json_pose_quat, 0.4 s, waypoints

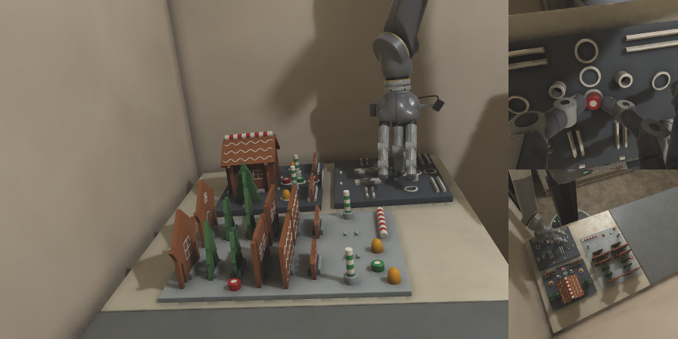R 401 -313 42, 3 12 -99, 28 95 12, 17, tips 0 -21 175, 30 106 171, 0 19 178, -30 106 171. Base. Camera 650 856 446, 9 -95 -30, -99 -5 -13
{"arm": {"position": [0.401, -0.313, 0.042], "rotation": [0.008, 0.141, 0.988, 0.060], "gripper": 0.017, "thumb": [0.000, -0.021, 0.175], "index": [0.030, 0.106, 0.171], "middle": [0.000, 0.019, 0.178], "ring": [-0.030, 0.106, 0.171]}, "base": [0.000, 0.000, 0.000]}

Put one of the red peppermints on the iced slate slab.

{"arm": {"position": [0.401, -0.311, 0.041], "rotation": [0.004, 0.141, 0.989, 0.041], "gripper": 0.003, "thumb": [0.000, -0.019, 0.175], "middle": [0.000, 0.014, 0.176]}, "base": [0.000, 0.000, 0.001]}
